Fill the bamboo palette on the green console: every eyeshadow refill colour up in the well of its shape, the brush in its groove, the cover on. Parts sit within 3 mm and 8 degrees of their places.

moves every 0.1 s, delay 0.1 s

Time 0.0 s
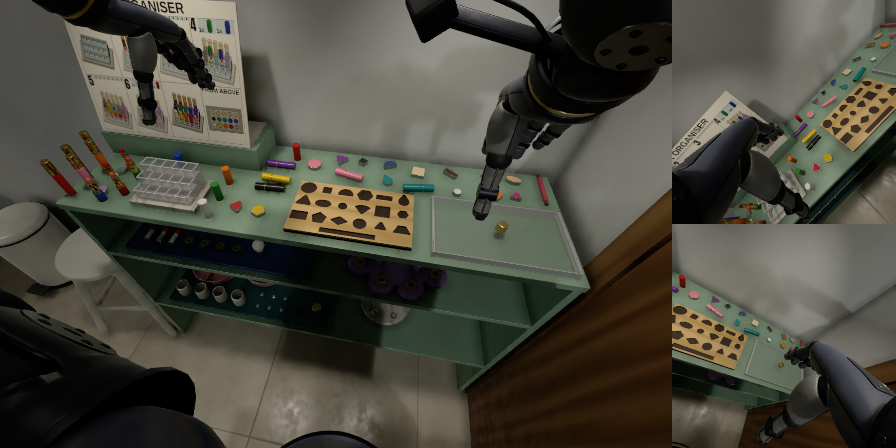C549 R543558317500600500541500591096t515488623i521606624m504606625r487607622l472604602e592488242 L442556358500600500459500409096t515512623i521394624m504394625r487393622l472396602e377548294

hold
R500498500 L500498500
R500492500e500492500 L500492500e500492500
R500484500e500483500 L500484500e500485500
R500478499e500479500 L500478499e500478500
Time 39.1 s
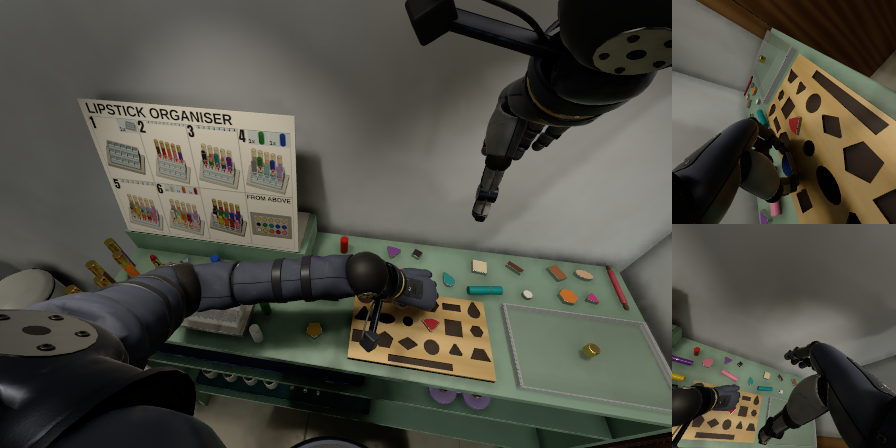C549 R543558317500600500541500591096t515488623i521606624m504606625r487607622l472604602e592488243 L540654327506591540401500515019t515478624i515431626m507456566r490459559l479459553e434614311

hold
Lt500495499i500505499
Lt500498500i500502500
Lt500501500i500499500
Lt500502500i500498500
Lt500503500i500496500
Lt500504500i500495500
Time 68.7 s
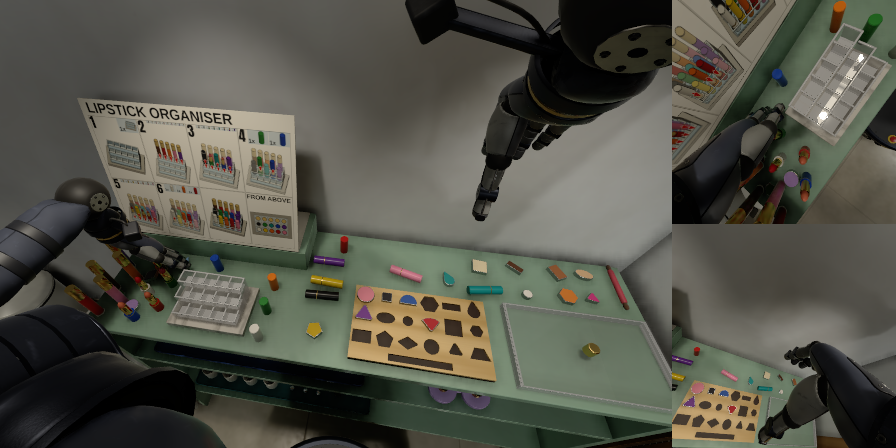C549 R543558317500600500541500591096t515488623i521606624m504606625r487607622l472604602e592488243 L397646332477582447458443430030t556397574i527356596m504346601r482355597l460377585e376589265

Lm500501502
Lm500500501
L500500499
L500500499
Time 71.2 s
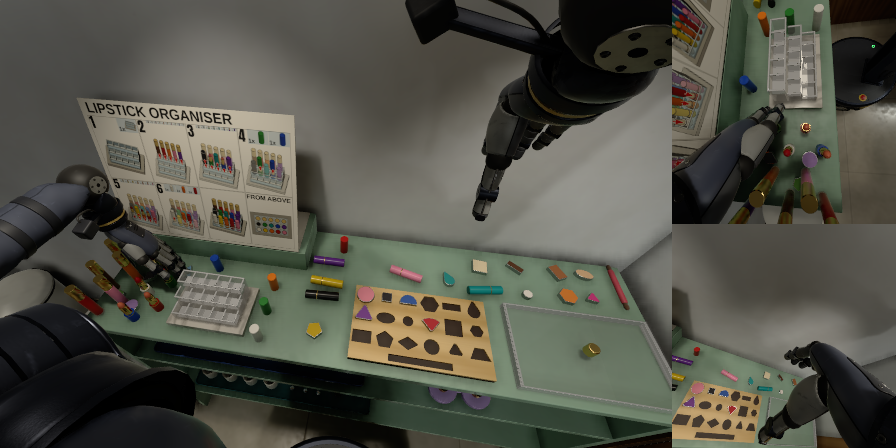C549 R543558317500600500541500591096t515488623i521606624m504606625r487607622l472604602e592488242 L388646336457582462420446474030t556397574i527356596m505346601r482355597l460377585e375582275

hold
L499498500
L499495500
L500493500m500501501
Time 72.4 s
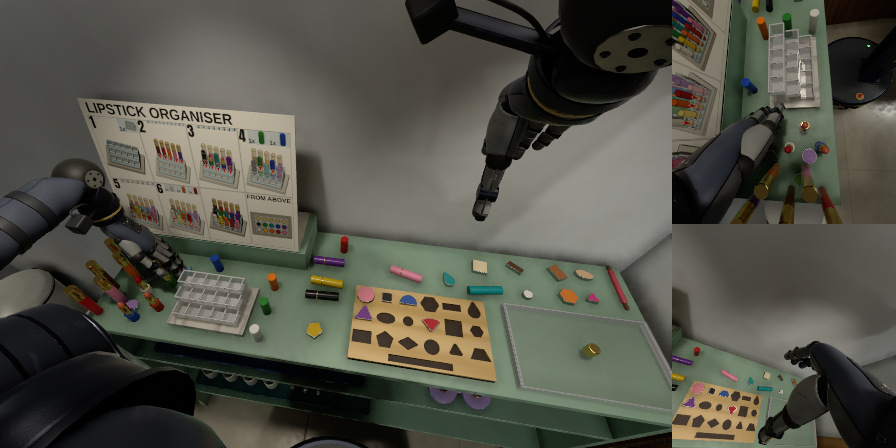C549 R543558317500600500541500591096t515488623i521606624m504606625r487607622l472604602e592488242 L388643336456581462420445475030t556397574i527356596m505347602r482355597l460377585e375581275

Le495478505
Le496479506
Le497481505
Le498482506
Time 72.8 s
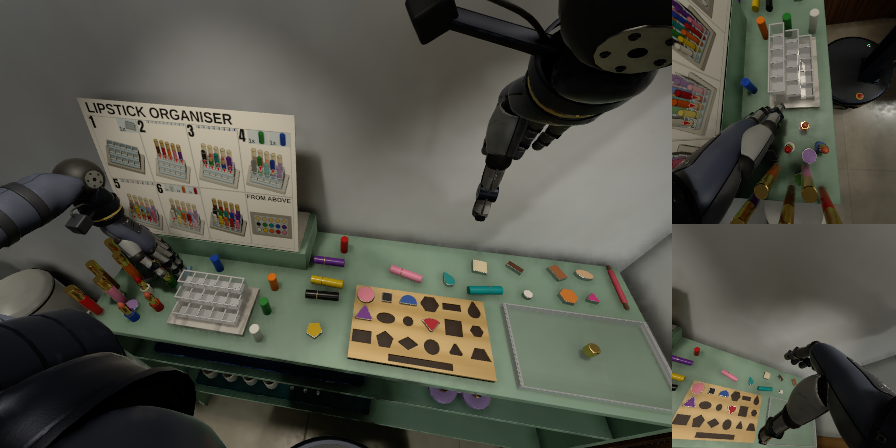C549 R543558317500600500541500591096t515488623i521606624m504606625r487607622l472604602e592488242 L388643336456581462420445475030t556397574i527356596m505347602r482355597l460377585e373572277

Le499485506
hold
hold
hold
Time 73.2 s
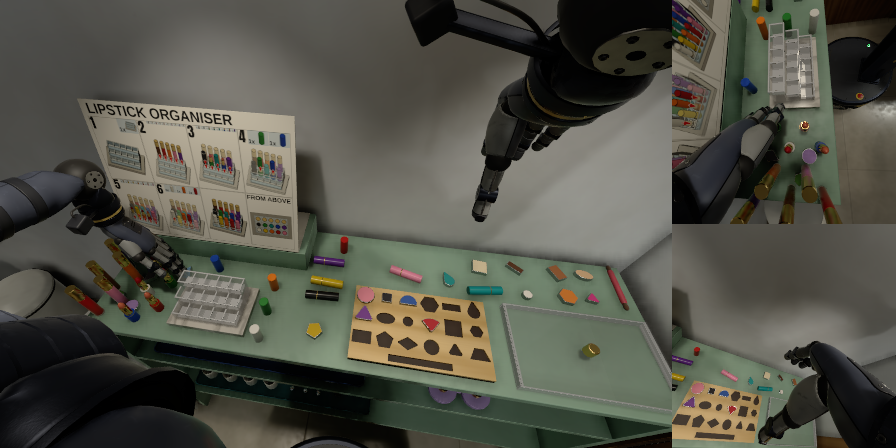C549 R543558317500600500541500591096t515488623i521606624m504606625r487607622l472604602e592488242 L388643336456581462420445475030t556397574i527356596m505347602r482355597l460377585e372566279

L501490500501501499500
L503481499501502498500e499513489
L507477498503504495500e500520485
L512478498505505492500e501522483
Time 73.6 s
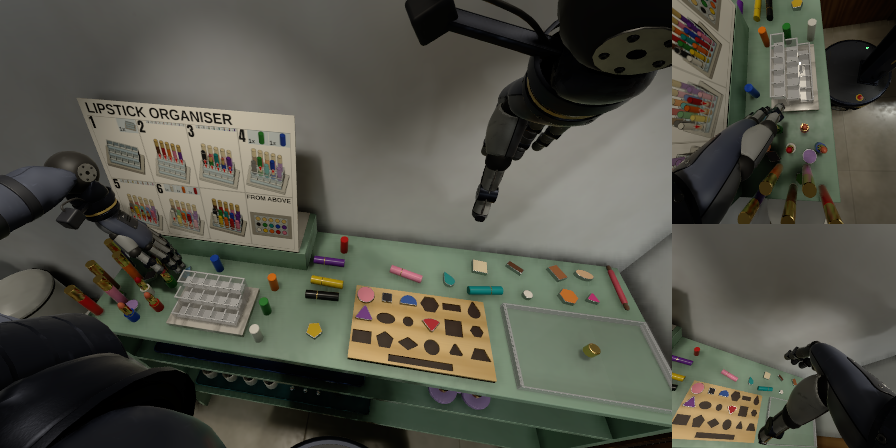C549 R543558317500600500541500591096t515488623i521606624m504606625r487607622l472604602e592488242 L389638336458583464418448476030t556397574i527356597m505347602r482355597l460377585e372568277

L515485497507507489500
L517494497508508487500
L518498497508508486500
L519499497508508485500
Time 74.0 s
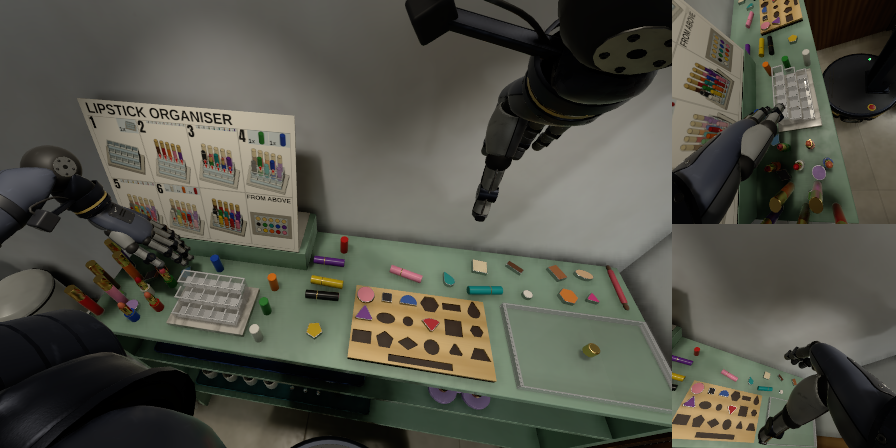C549 R543558317500600500541500591096t515488623i521606624m504606625r487607622l472604602e592488242 L396633336470593478408466481030t556397574i527356596m505347602r482355597l460377585e372578269

L518499497508508485500
L518500497507508485500
L518500497507508485500
L518501498507507484500
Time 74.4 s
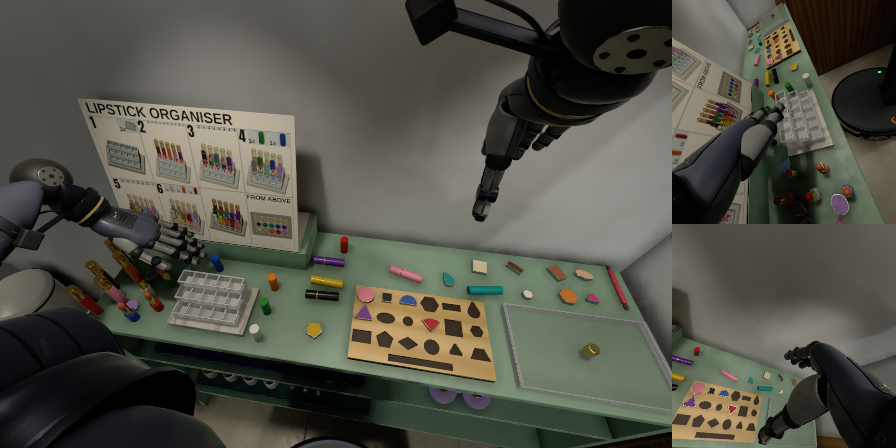C549 R543558317500600500541500591096t515488623i521606624m504606625r487607622l472604602e592488242 L405633335490599492401490490030t556397574i527356596m505347602r482355597l460377585e374585263

L518501498506506484500
L518501498506506484500
L517501498506506485500
L515502498504505487500
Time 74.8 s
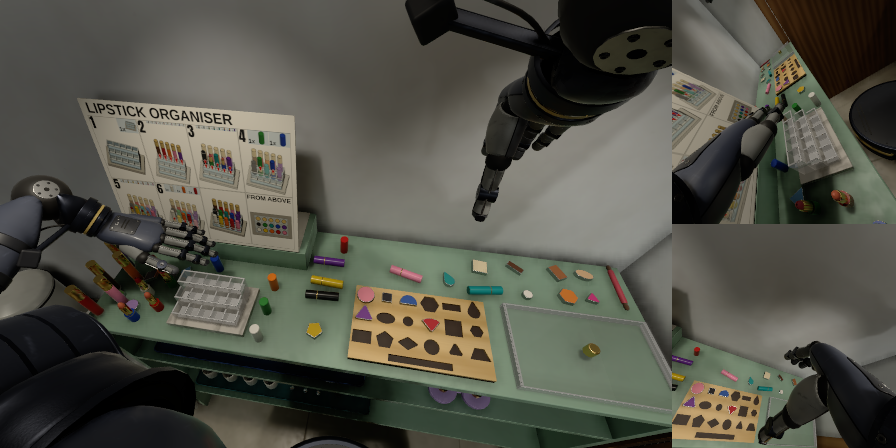C549 R543558317500600500541500591096t515488623i521606624m504606625r487607622l472604602e592488242 L414633334514599502401514500030t556397574i527356596m505347602r482355597l460377585e377592260

L511502498503503490500
L507502499502502493500
L504501499
L501500500500500499500
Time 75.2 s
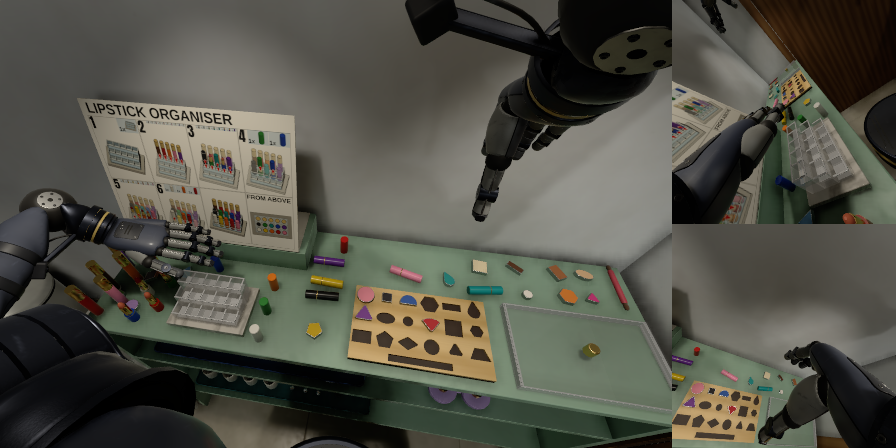C549 R543558317500600500541500591096t515488623i521606624m504606625r487607622l472604602e592488242 L419634334528596506404527506030t556397574i527356596m505347602r482355597l460377585e380597259

L500500500
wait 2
Lt512507503i499502502m499501501
Lt529535517i497505505m499503503r501502502
Lt523570533i495510508m499514506r503506504l503499499
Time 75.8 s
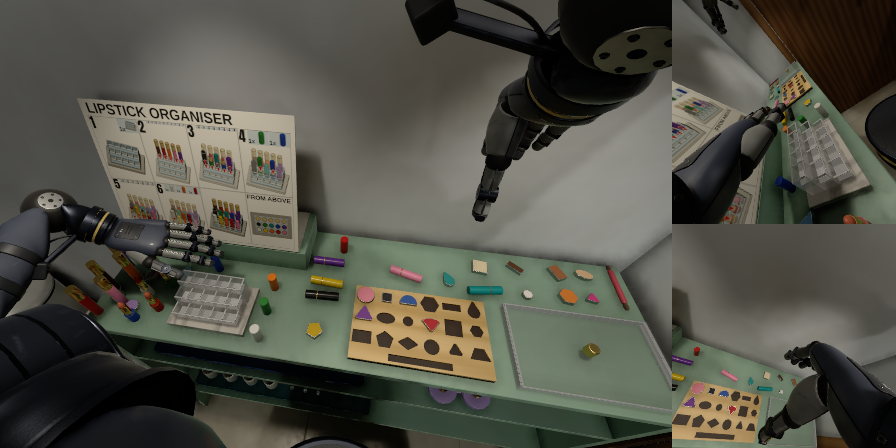C549 R543558317500600500541500591096t515488623i521606624m504606625r487607622l472604602e592488242 L419634334528596506404528505032t562400575i527357598m504347602r482355597l460377585e380597259

Lt490597539i495512508m500520506r504508505l506499499
Lt445602522m500514502r504508504l508498498
Lt436572504
Lt454541491m500503499r501502500
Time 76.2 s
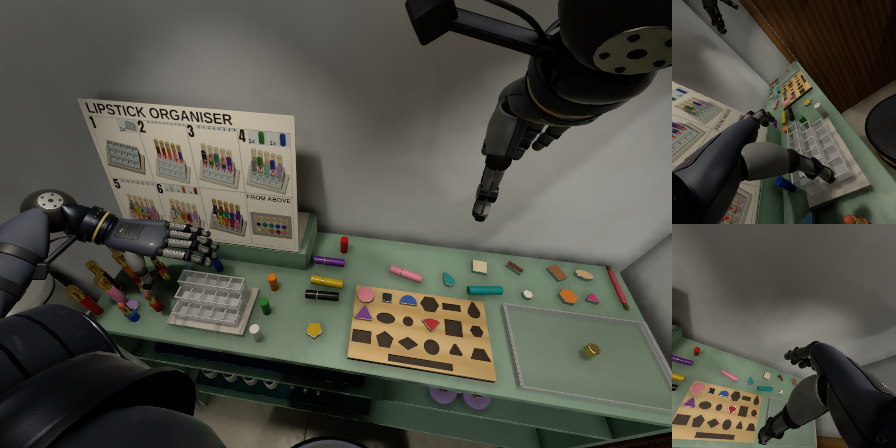C549 R543558317500600500541500591096t515488623i521606624m504606625r487607622l472604602e592488242 L419634334528596506404528505096t548508618i521370606m504366608r487365603l467376584e380597259

Lt481515492r500503500l502500501
Lt494508493r500503501
Lt497504495l501500500
L503500503500501498500t498503497e499498504
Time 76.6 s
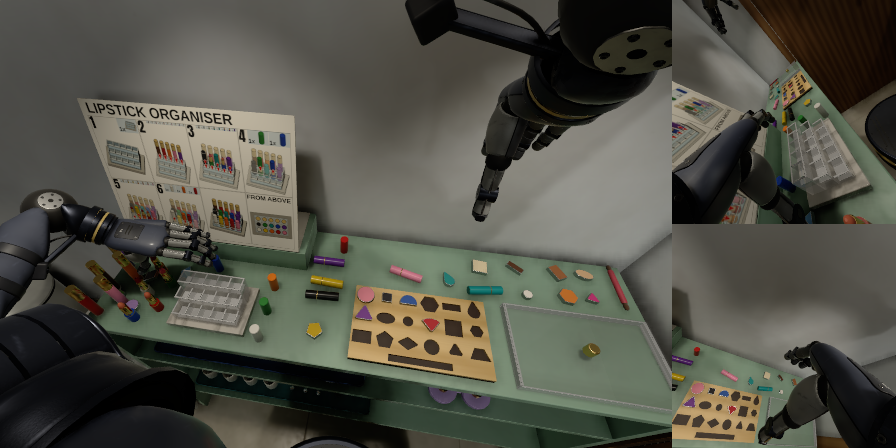C549 R543558317500600500541500591096t515488623i521606624m504606625r487607622l472604602e592488242 L419634334528596506404528505096t517534608i521370606m504369608r487368604l469375584e380597259

L507500508501502495500
L512502514502502491500
L516506519503503488500
L516517519503503489500
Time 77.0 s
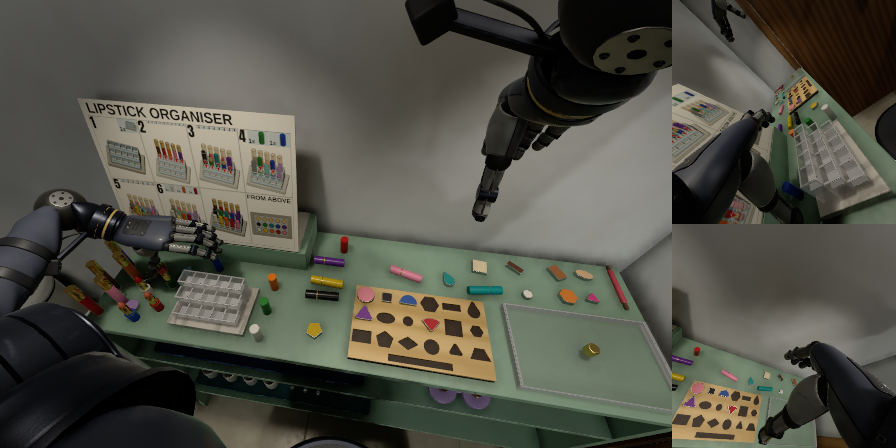C549 R543558317500600500541500591096t515488623i521606624m504606625r487607622l472604602e592488243 L423634339538592507408537509096t515536606i521370606m504369608r487369605l469375583e381598263

L513530515502502491500
L508531508501501494500
L503524503
L501514501
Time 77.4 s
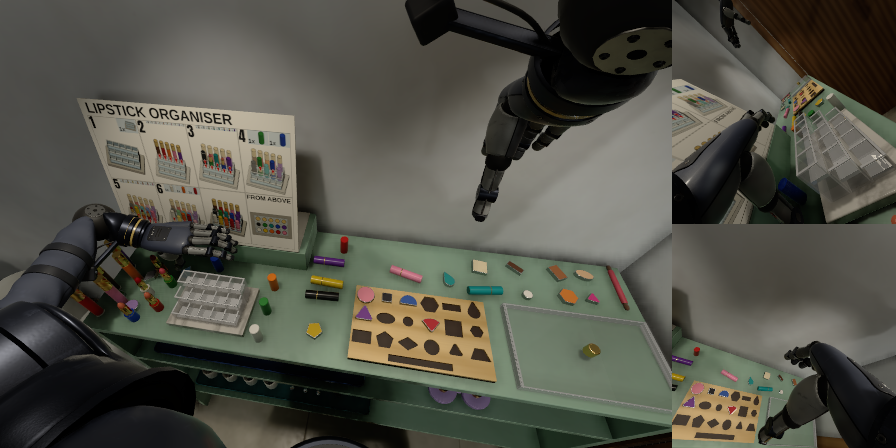C549 R543558317500600500541500591096t515488623i521606624m504606625r487607622l472604602e592488242 L429646344549587507413548513096t515536606i521370606m504369608r487369605l469375583e387605270

L500505500501500500500
hold
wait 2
L500501500
L500503501
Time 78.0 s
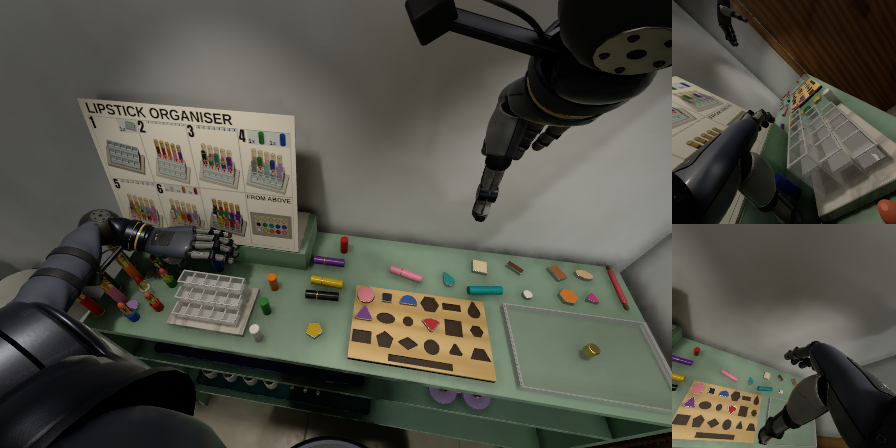C549 R543558317500600500541500591096t515488623i521606624m504606625r487607622l472604602e592488242 L429648344549587508413548513096t515536606i521370606m504369608r487369605l469375583e389607271

L501504501499500500500
L501504500
L500504500
L500504500
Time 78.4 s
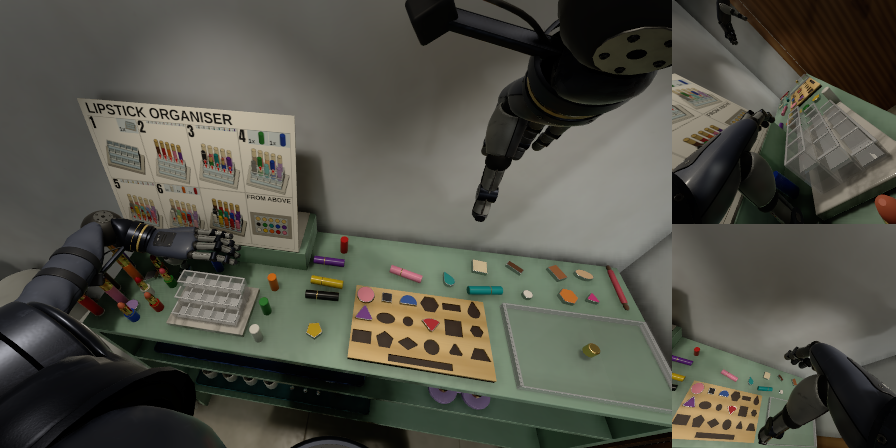C549 R543558317500600500541500591096t515488623i521606624m504606625r487607622l472604602e592488242 L429650345549587507413548513096t515536606i521370606m504369608r487369605l469375583e389607272

L500505500
L500506499e499499501
L500500500
Le502502500
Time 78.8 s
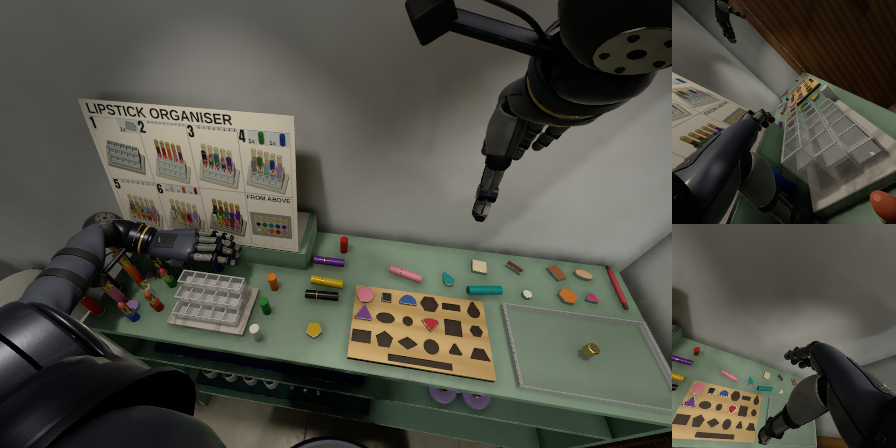C549 R543558317500600500541500591096t515488623i521606624m504606625r487607622l472604602e592488243 L428651345548587507413547513096t514536606i521370606m504369608r487369605l469375583e389607272

Lt501500500
hold
hold
hold
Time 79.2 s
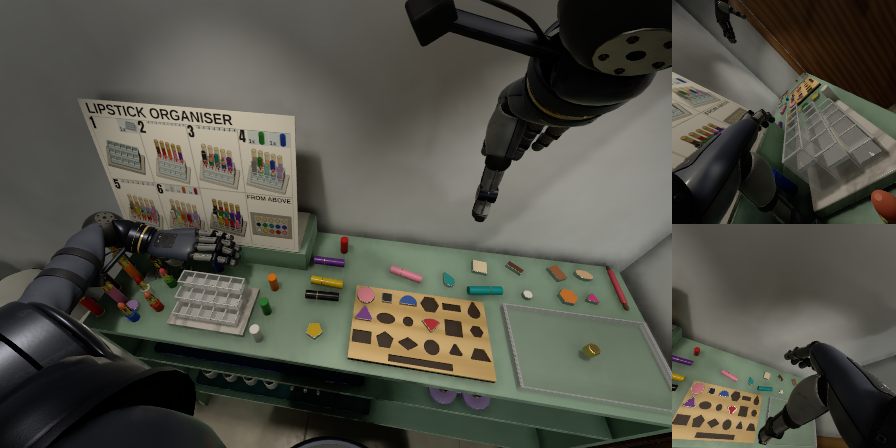C549 R543558317500600500541500591096t515488623i521606624m504606625r487607622l472604602e592488242 L429651345548587507413547513096t515536606i521370606m504369608r487369605l469375583e389607272

L500501500500501499500
L499502499501502498500
L498502494501504499500
L497502488501508500500
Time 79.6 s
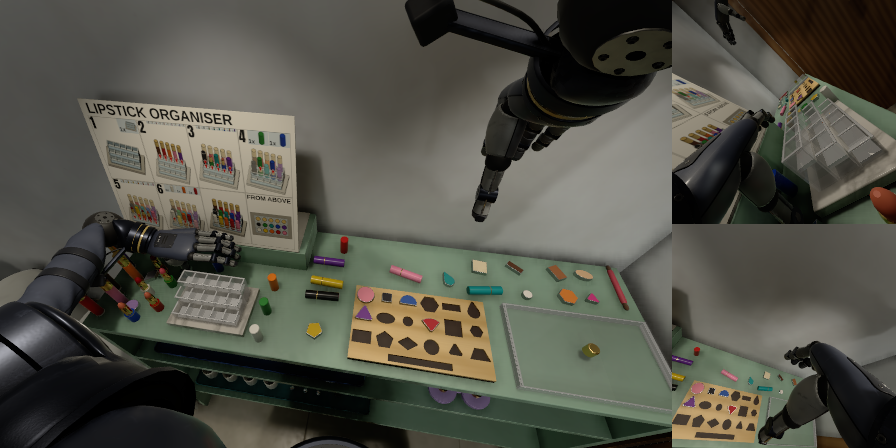C549 R543558317500600500541500591096t515488623i521606624m504606625r487607622l472604602e592488243 L428651345549587507413548514096t515536606i521370606m504369608r487369605l469375583e390607272

L497502486501510500500
L498502485501511499500t503500500
L498502485502511500500t503500501
L498502485502511500500t504500501
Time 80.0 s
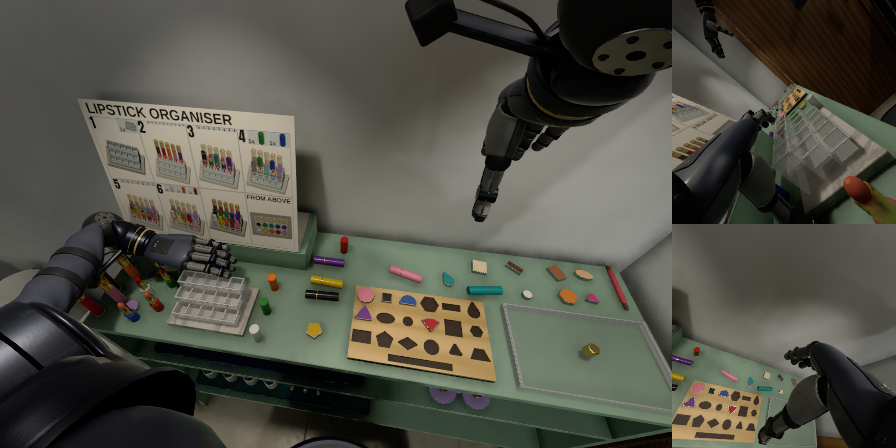C549 R543558317500600500541500591096t515488623i521606624m504606625r487607622l472604602e592488242 L427651339549587503416547527096t513537605i521370606m504369608r487369605l469375583e389606272

L498503485502511500500
L498503486502511501500
L497503486502511501500e492490502
L497503486501511501500t504500500e489485503
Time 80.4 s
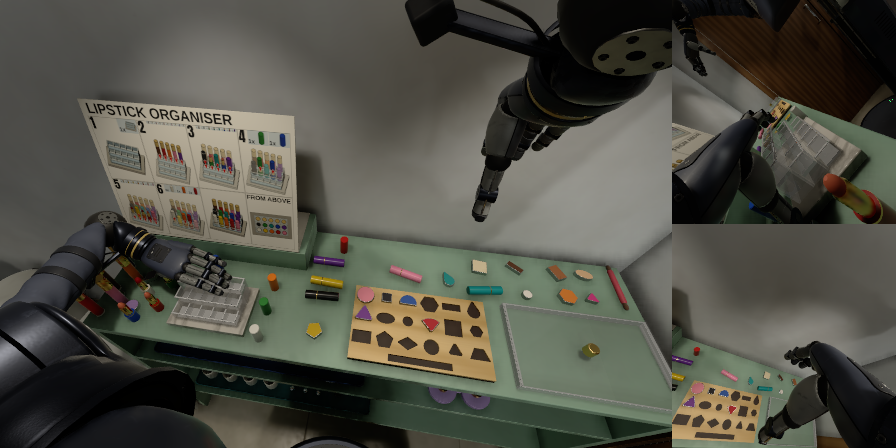C549 R543558317500600500541500591096t515488623i521606624m504606625r487607622l472604602e592488243 L426652333547588499421543543096t514537606i521370606m504369608r487369605l469375583e387605272

L496503486501511501500e492488503
L496504486502511501500e492488503
L496504486502512501500e491485504
L495503486501512502500t503499501e493487504
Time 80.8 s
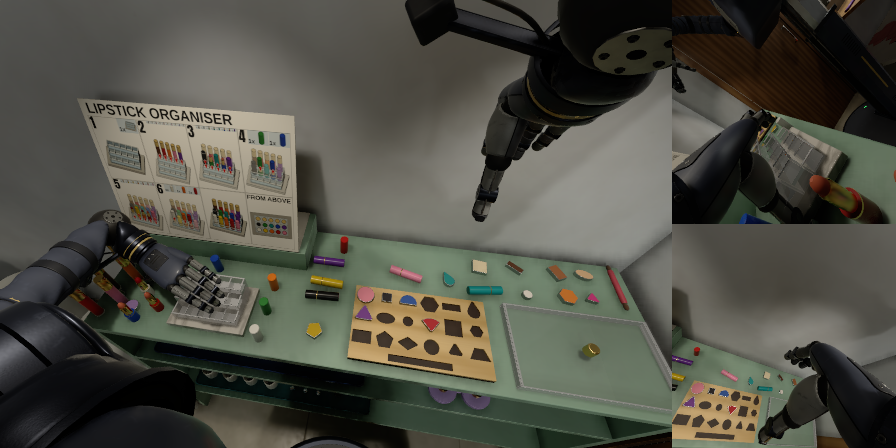C549 R543558317500600500541500591096t515488623i521606624m504606625r487607622l472604602e592488242 L425652327544590495428539557096t515537606i521370606m504369608r487369605l469375583e383598273

L494503486501512502500e493486505
L494504486501512502500e492483506
L494504485501511503500e493486503
L495504484500509504500e495491499
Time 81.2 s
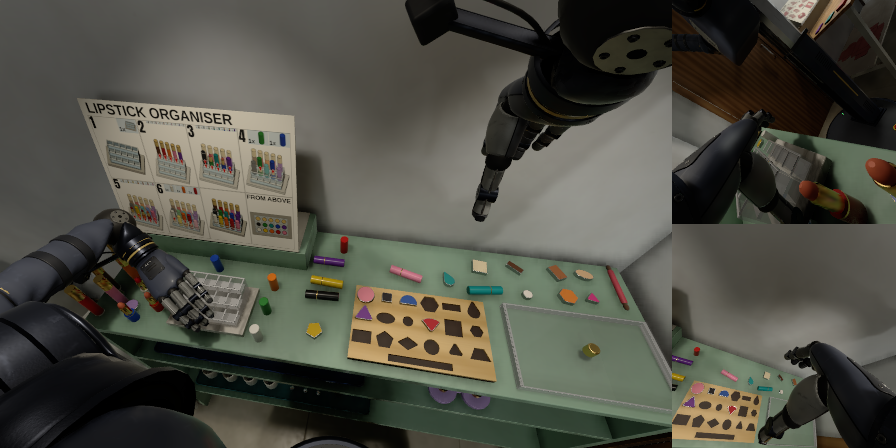C549 R543558317500600500541500591096t515488623i521606624m504606625r487607622l472604602e592488242 L422653322539591490438534571096t515537606i521370606m504369608r487369605l469375583e379591275

L496503484498506505500
L497502484497504506500
L498502484495503507500
L498502485494502507500
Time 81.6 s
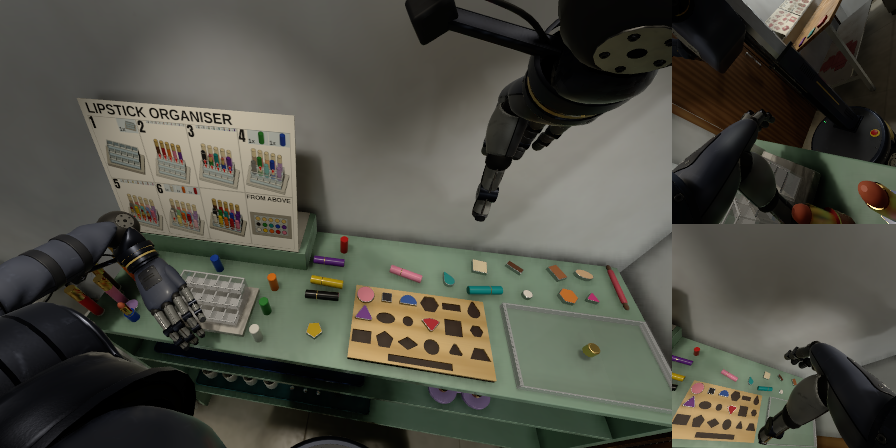C549 R543558317500600500541500591096t515488623i521606624m504606625r487607622l472604602e592488242 L420654315530594486444529577096t516537606i521370606m504369608r487369605l469375583e377587274

L498502485494502506500
L498501484495502505500
L498501484496501503500t501498501
L497501485497501502500t501498502
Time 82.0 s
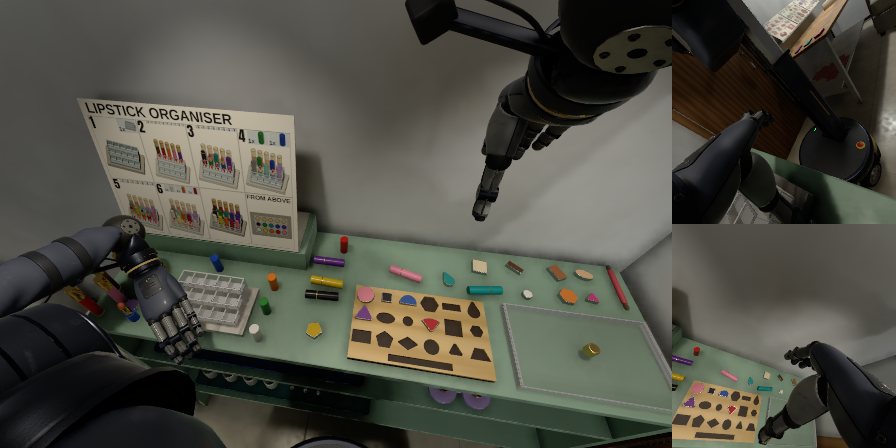C549 R543558317500600500541500591096t515488623i521606624m504606625r487607622l472604602e592488242 L419655309520596479443529577096t516537606i521370606m504369608r487369605l469375583e376585273

L496501485t500498502
L495501485
L494501486498500500500
L493501487
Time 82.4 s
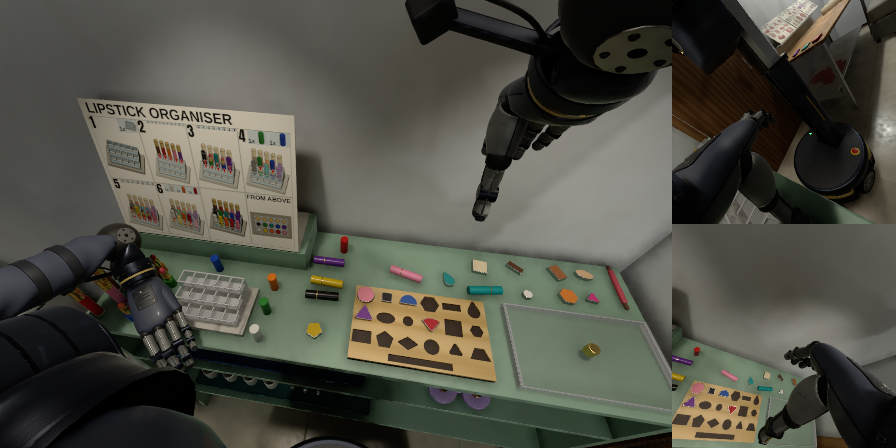C549 R543558317500600500541500591096t515488623i521606624m504606625r487607622l472604602e592488242 L418655302518596477443529577096t515537606i521370606m504369608r487369605l469375583e374584269

L493501487t501498502e497495490
L493501489
L495501493
hold
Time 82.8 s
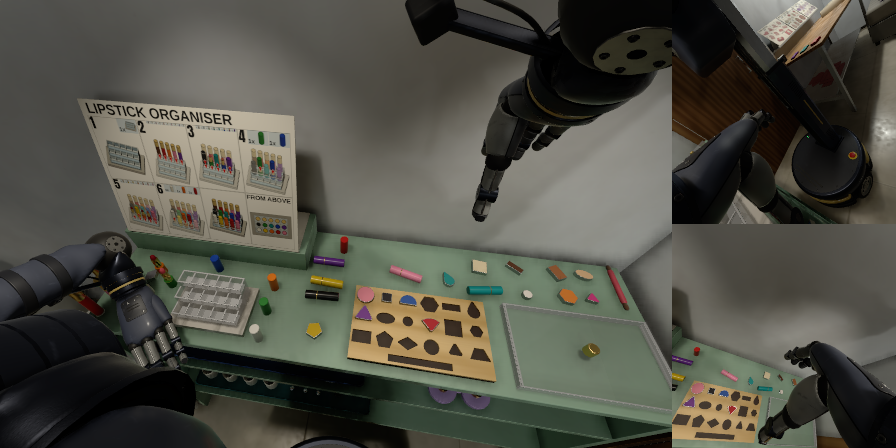C549 R543558317500600500541500591096t515488623i521606624m504606625r487607622l472604602e592488242 L415655298517596477443529577096t515536606i521370606m504369608r487369605l469375583e373582264

hold
hold
L500499499
L500496499
L500494499t502498501
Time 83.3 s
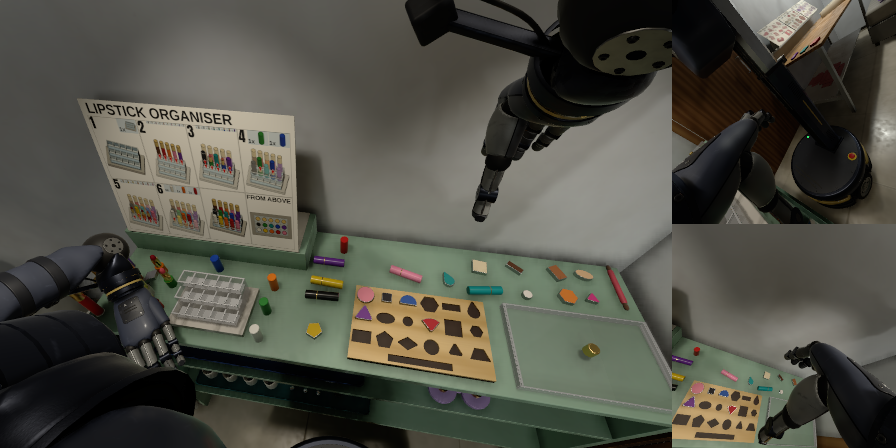C549 R543558317500600500541500591096t515488623i521606624m504606625r487607622l472604602e592488242 L414654297517596477443529577096t515536606i521370606m504369608r487369605l469375583e373582264

L500492500t501500500
Lt499501499
hold
Lt499501499
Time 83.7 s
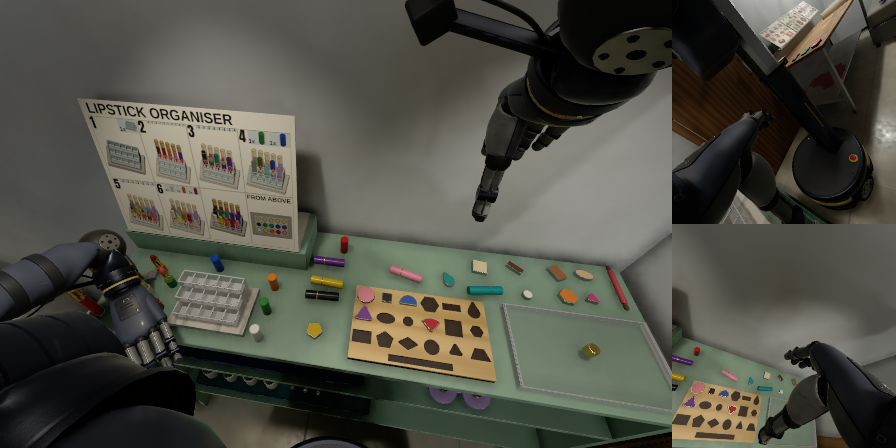C549 R543558317500600500541500591096t515488623i521606624m504606625r487607622l472604602e592488242 L414652297518595476443530577096t516535607i521370606m504369608r487369605l469375583e373581263

hold
L500499500501499500500
L499498500502497499500
L496497501504494499500
L493496502507491499500
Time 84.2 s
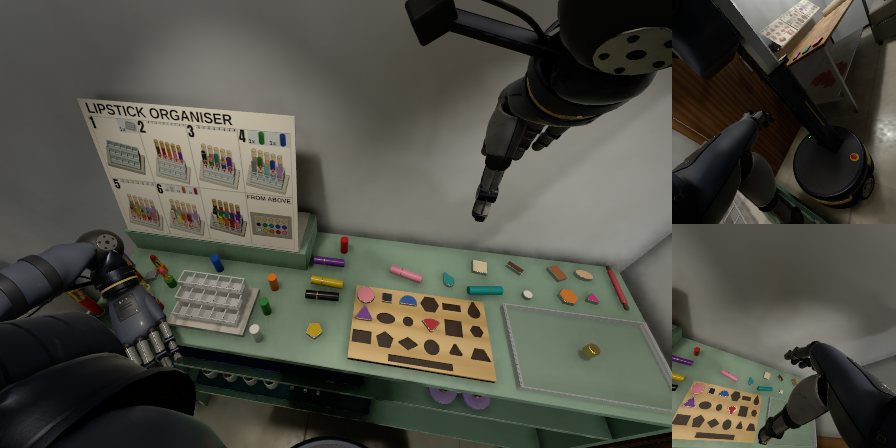C549 R543558317500600500541500591096t515488623i521606624m504606625r487607622l472604602e592488242 L414652297519596478442529576096t515536607i521370606m504369608r487369605l469375583e373581261

L490497503509488498500
L489498504511485498500
L488498504512484499500e511517461
L489499504512485499500e514519463
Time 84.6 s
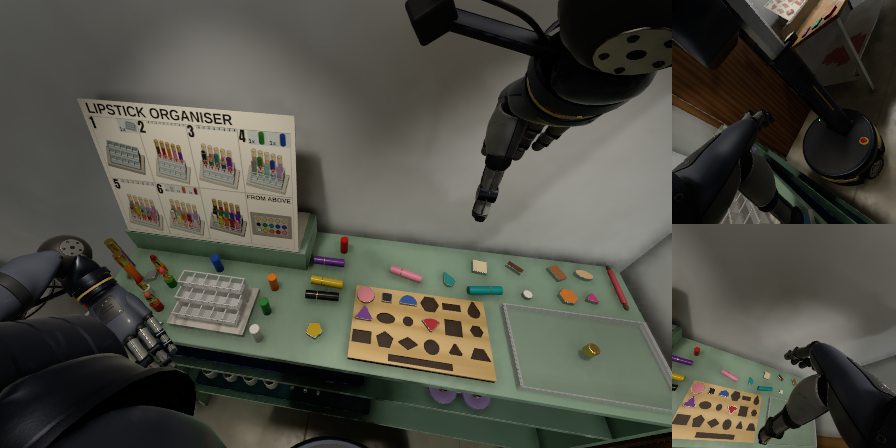C549 R543558317500600500541500591096t515488623i521606624m504606625r487607622l472604602e592488242 L410650299524597494430521568096t515536607i521370606m504369608r487369605l469375583e374584249

L489500504512486500500e514515468
L489501505513486501500e518519469
L490502505512486501500e521521471
L491503504511487501500e519516475
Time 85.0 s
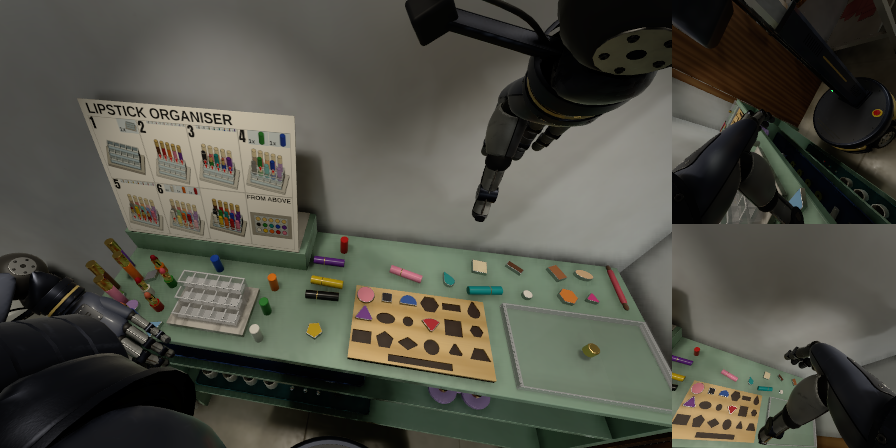C549 R543558317500600500541500591096t515488623i521606624m504606625r487607622l472604602e592488242 L405650302523596518416510553096t515536607i521370606m504369608r487369605l469375583e381592234

L492503504510488502500e519515479
L494504503508491502500e518516485
L496504502505495501500e514513491
L498502500502498500500
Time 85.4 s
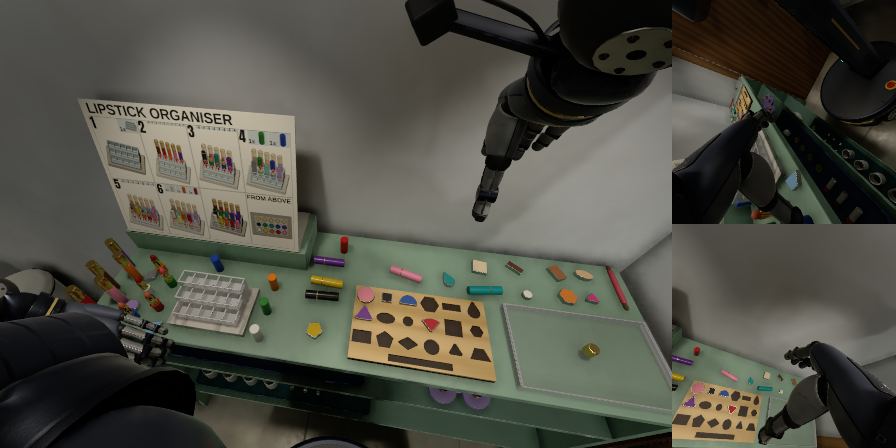C549 R543558317500600500541500591096t515488623i521606624m504606625r487607622l472604602e592488243 L401651304516592536408501538096t515536607i521370606m504369608r487369605l469375583e389599225

hold
L500500500
hold
Li500500501
Lt500498502i499503504m500508504r500502501
Lt503492508i497508508m500539508r500525510l500506507
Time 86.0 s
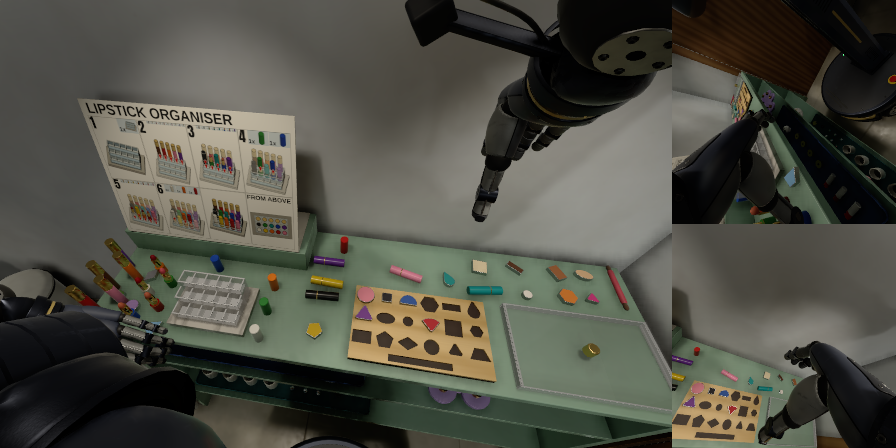C549 R543558317500600500541500591096t515488623i521606624m504606625r487607622l472604602e592488243 L401652304515591537407501537096t515536607i521370607m504369608r487369605l469375583e391601224

Lt498485513i495518514m501573491r500567502l504541522
Lt498481513i495520513m502574467r501581476l508576507
Lt499484509i497516509m502547460r502562453l509576472
Lm501517473r502527460l505544457
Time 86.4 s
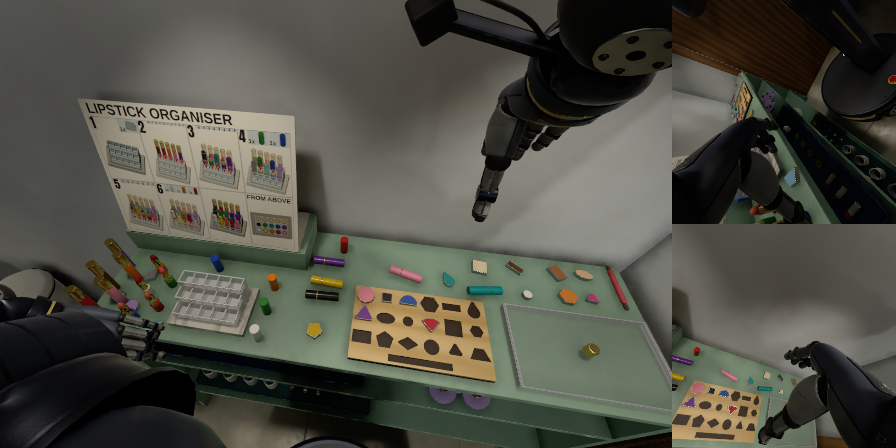C549 R543558317500600500541500591096t515488623i521606624m504606625r487607622l472604602e592488242 L401652304515591537407501537095t514522619i516385620m505439602r488433607l473416605e391601224

Lt501495502i500504502m501505491l502512469
Lm500501497l501501492
Lt500495502i500505502r501500498l501500496
L500497500t500488501i500511501
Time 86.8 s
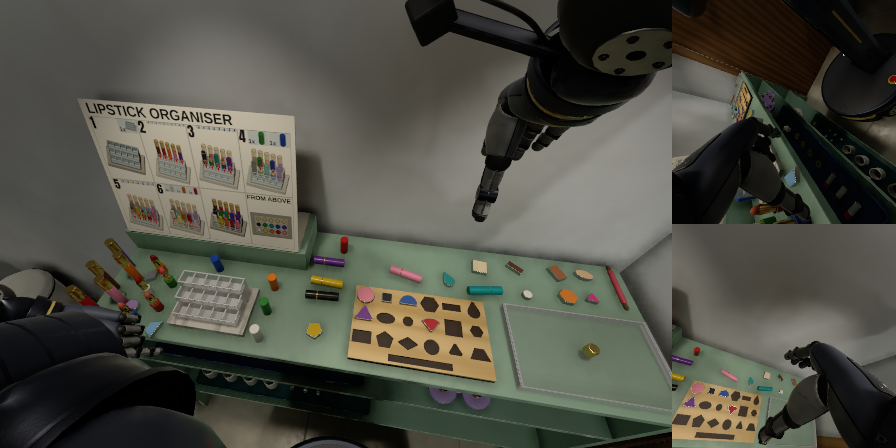C549 R543558317500600500541500591096t515488623i521606624m504606625r487607622l472604602e592488242 L401652305515591537407501537071t515513623i515395624m506457575r490460568l478461563e391601224

L501493501t500489501i500512501r500500499l500500497
L501491502t500487500i500512500
L500490502t500489500i500511500
L500489503t500488500i500511500
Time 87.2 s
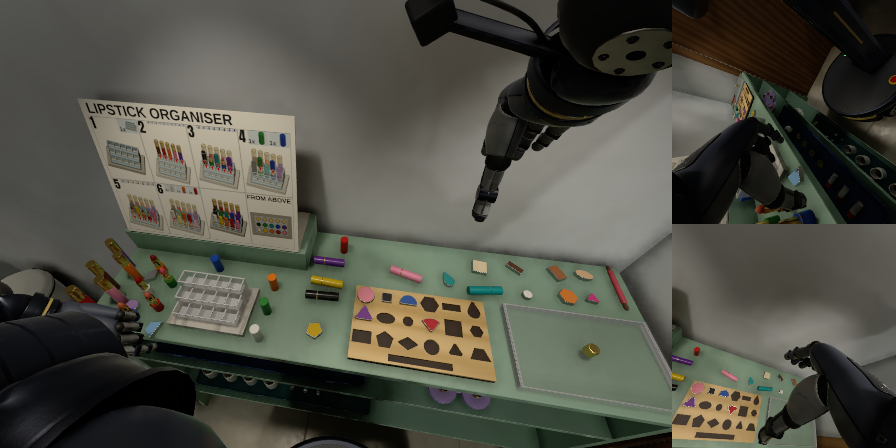C549 R543558317500600500541500591096t515488623i521606624m504606625r487607622l472604602e592488242 L401649305515591537407501537052t515500624i515409626m506456574r490460566l479461560e390600224

L501489506t500487500i500511500
L502489509t500489500i500511500
L502488510t500490500i500505500
L502488510t500498500i500505500
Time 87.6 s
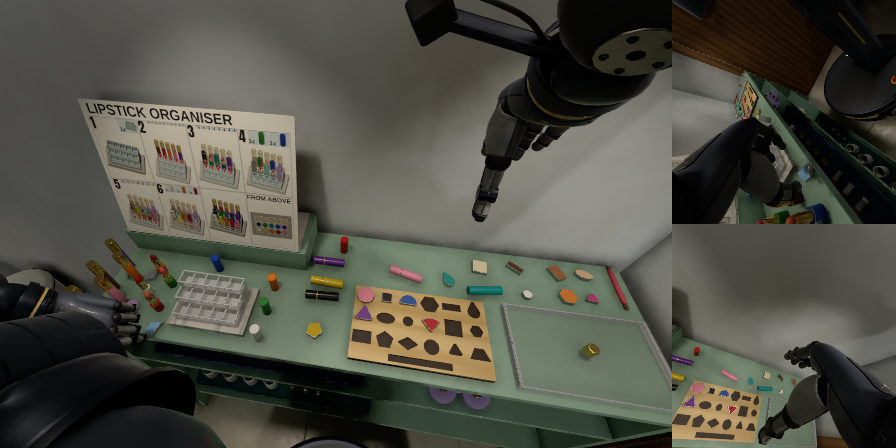C549 R543558317500600500541500591096t515488623i521606624m504606625r487607622l472604602e592488243 L401645308515591537407501537031t515485624i515423626m506456574r490460566l479461560e389599226

L501490510t500498500
L501496507t500501500
L501502505t500494499i500507499m500500498r500500498l500500498
L501505504t500499500i500502500m500501500r500500499l501500500
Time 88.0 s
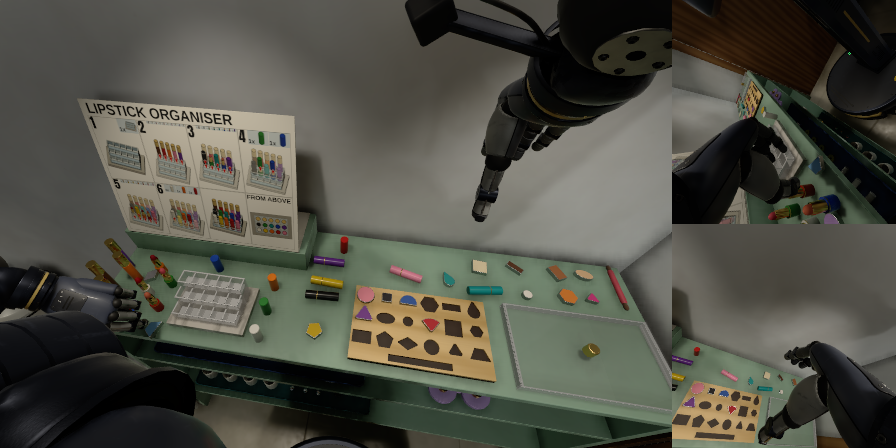C549 R543558317500600500541500591096t515488623i521606624m504606625r487607622l472604602e592488242 L402641311515591537407501537025t515481624i516427626m506456574r490460566l479461560e387599230

L501505504t500499500i500499500m500500501r500500501
L500505503r500500501l500500501
L500506501i499498500
L500506500
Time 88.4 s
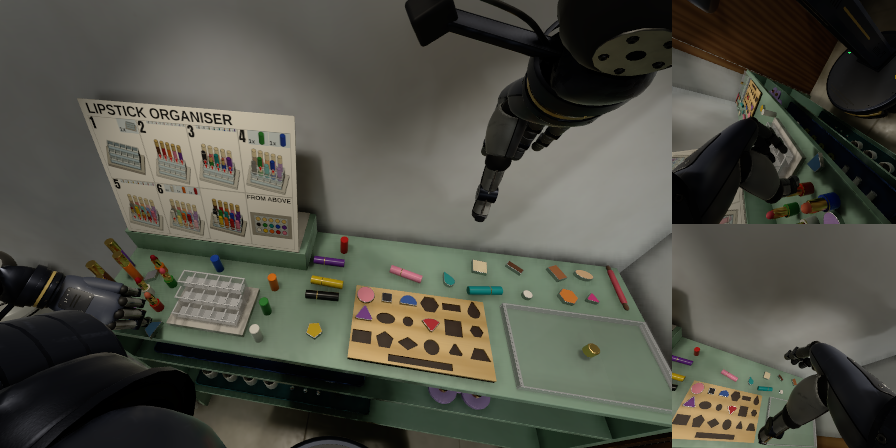C549 R543558317500600500541500591096t515488623i521606624m504606625r487607622l472604602e592488242 L402643313515591537407501537022t515479624i516428626m506457574r490460566l479461560e387600231

L500505500
L500505500
L501506500
L501506500
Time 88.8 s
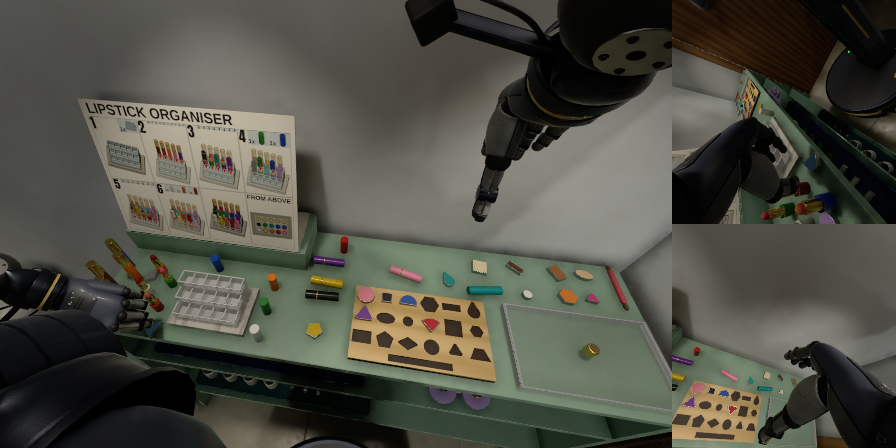C549 R543558317500600500541500591096t515488623i521606624m504606625r487607622l472604602e592488242 L402645313515591537407501537022t515479624i515427625m506456575r490460566l478461560e387601232

L500505500
L499505499
L500506499
L500506500
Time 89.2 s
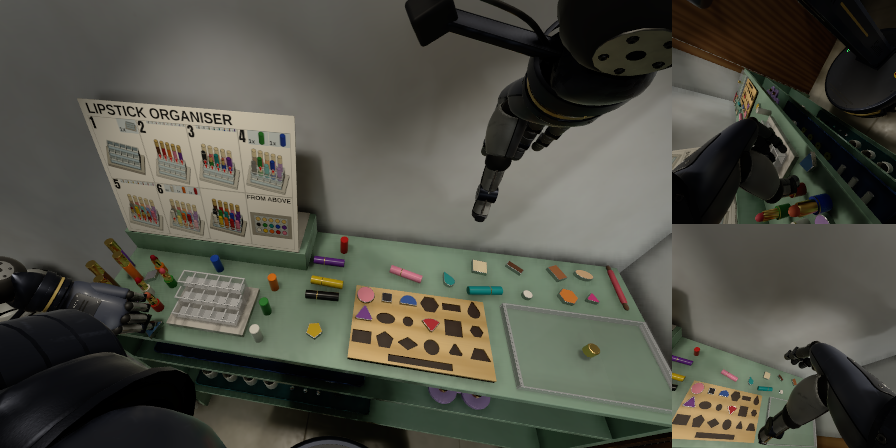C549 R543558317500600500541500591096t515488623i521606624m504606625r487607622l472604602e592488242 L402648313515591537407501537022t515479624i515427625m506456575r490460566l478461560e388601232

L500505500
L500505500
L500505500
L500505500
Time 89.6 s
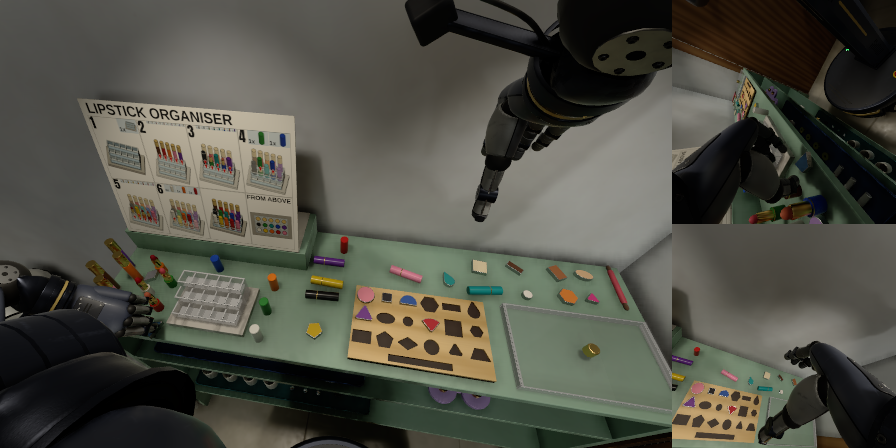C549 R543558317500600500541500591096t515488623i521606624m504606625r487607622l472604602e592488242 L402651313515591537407501537022t515479624i515427625m506456575r490460566l478461560e388602232

L501505500
L501505500
L500505500
L499505500
